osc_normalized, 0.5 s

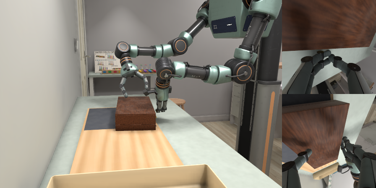R 562 7 126, -23 53 -81, -93 11 34, 89, tips 0 -54 146, 12 52 147, -12 52 146. L 464 88 55, -6 -53 -85, 2 -85 53, 0, tips 0 7 144, 12 -3 146, -12 -2 146. Base. Camera 725 1083 348, -17 -96 -21, -99 17 0

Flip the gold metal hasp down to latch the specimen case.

[0.004, 0.002, -0.036, 0.000, 0.000, 0.000, -0.40, 0.000, 0.000, 0.000, 0.000, 0.000, 0.000, 0.000, 0.000, 0.000, -0.018, -0.002, -0.046, 0.000, 0.000, 0.000, 1.00, 0.000, -0.008, 0.005, 0.000, 0.006, -0.002, 0.000, 0.000, 0.000, 0.000, 0.000, 0.000]
